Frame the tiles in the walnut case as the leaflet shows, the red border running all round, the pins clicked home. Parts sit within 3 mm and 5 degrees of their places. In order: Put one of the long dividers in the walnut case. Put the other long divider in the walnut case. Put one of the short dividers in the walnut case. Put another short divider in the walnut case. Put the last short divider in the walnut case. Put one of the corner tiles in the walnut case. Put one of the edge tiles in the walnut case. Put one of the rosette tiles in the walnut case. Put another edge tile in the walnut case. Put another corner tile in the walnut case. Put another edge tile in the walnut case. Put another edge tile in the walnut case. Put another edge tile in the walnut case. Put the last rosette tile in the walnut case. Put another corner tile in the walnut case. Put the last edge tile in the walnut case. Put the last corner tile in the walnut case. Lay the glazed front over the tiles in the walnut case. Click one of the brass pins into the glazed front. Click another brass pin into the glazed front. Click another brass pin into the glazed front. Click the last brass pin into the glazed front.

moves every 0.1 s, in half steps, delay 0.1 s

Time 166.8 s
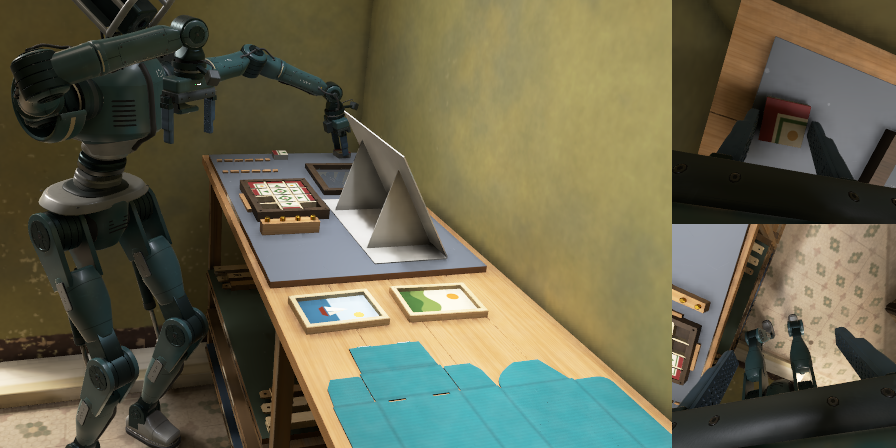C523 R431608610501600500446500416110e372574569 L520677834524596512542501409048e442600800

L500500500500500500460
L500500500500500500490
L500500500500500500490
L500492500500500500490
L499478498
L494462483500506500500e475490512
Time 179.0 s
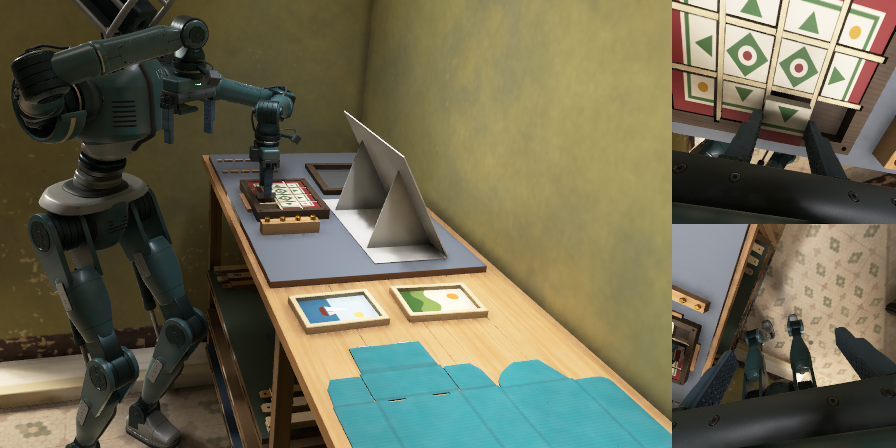C523 R431608610501600500446500416110e372574569 L467669697500600500531500405047e468625771

hold
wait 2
L503500501
L505500503
L503504503
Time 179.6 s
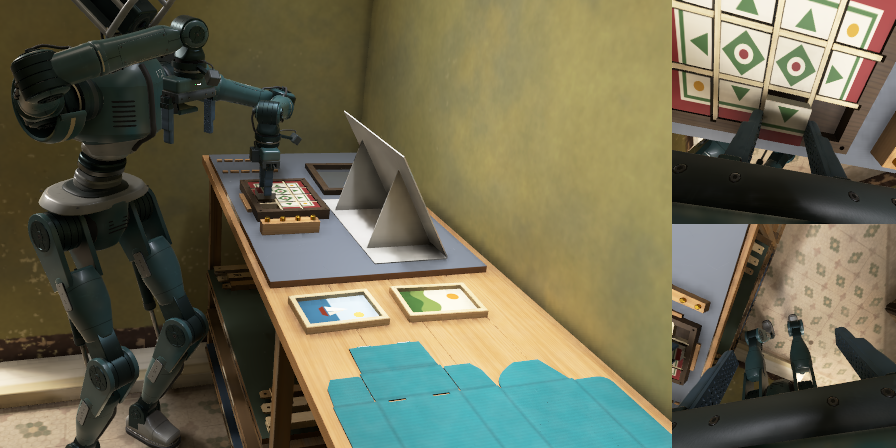C523 R431608610501600500446500416110e372574569 L467669697500600499531500405047e468625772

L501508502499500498500
L500512500
L500512500
L499510498
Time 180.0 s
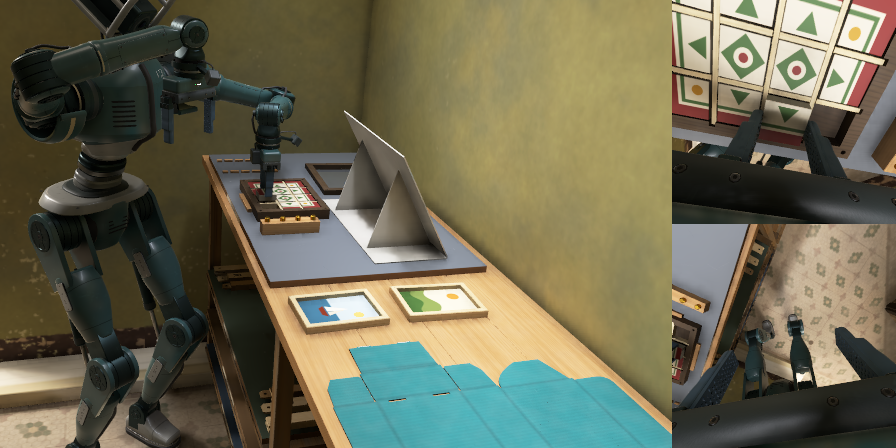C523 R431608610501600500446500416110e372574569 L467671697501600499531499405047e468625772

L500510500
L500512500
L500510500
hold
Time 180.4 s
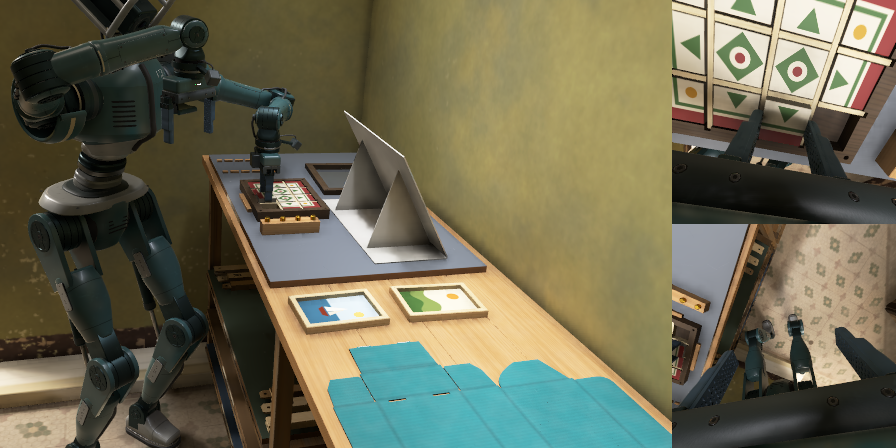C523 R431608610501600500446500416110e372574569 L467674697501600499531499405047e467626773

L500502500
L500500500
hold
L500500500500500500512
